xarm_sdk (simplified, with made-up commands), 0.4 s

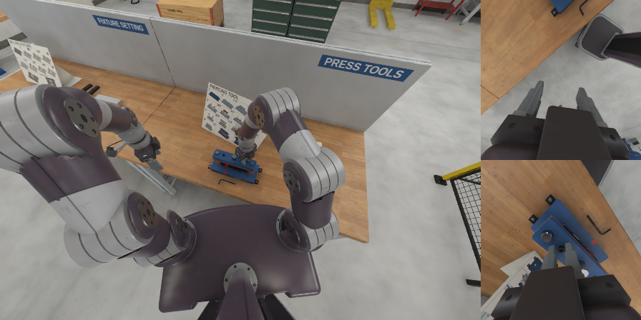R 425 -69 144, 1 0 -100, -54 84 0, 19. L 359 298 313, 1 0 -100, -96 -28 -1, 66. Base. Camera 9 -5 867, 50 -4 -86, -9 -100 0
right.set_servo_cartesian([425.3, -68.9, 144.3, -179.7, 0.3, -147.4])
right.set_gripper_position(175)
left.set_servo_cartesian([358.5, 297.5, 313.5, -179.6, 0.0, -73.6])
left.set_gripper_position(597)
base.move(0.0, 0.0, 0.0)

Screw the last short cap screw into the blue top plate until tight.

right.set_servo_cartesian([425.3, -68.6, 142.7, -179.5, -0.3, -112.2])
left.set_servo_cartesian([358.7, 297.6, 313.4, -179.5, 0.0, -73.6])
base.move(0.0, 0.1, 0.0)
